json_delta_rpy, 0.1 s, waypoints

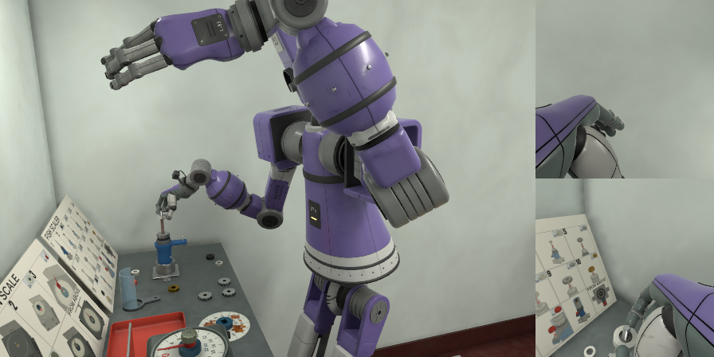R 351 -463 202, 45 8 -89, 20 -98 1, 13, tips 18 26 106, 18 64 108, 6 44 67, -10 41 59. L 507 246 677, 32 -86 -40, -93 -36 3, 96, tips 15 12 123, 21 -106 124, 4 -106 125, -13 -107 122. Base. Camera 638 832 648, -46 -85 -24, -88 48 -1

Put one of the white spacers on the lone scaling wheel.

{"right": {"position": {"x": 0.2, "y": 0.1, "z": 0.5}, "rotation": {"roll": 0.0, "pitch": -0.1, "yaw": 0.0}, "grip": 0.11, "thumb": {"thumb_x": -0.4, "thumb_y": 1.5, "thumb_z": -1.1}, "index": {"index_x": 0.9, "index_y": -3.5, "index_z": -1.7}, "middle": {"middle_x": 0.0, "middle_y": 0.0, "middle_z": -0.9}, "ring": {"ring_x": 0.0, "ring_y": 0.0, "ring_z": 0.1}}, "left": {"position": {"x": -0.4, "y": -0.4, "z": 0.1}, "rotation": {"roll": -0.1, "pitch": 0.0, "yaw": 0.0}}, "base": {"forward": -0.8, "left": 0.2, "turn_left": 0.0}}
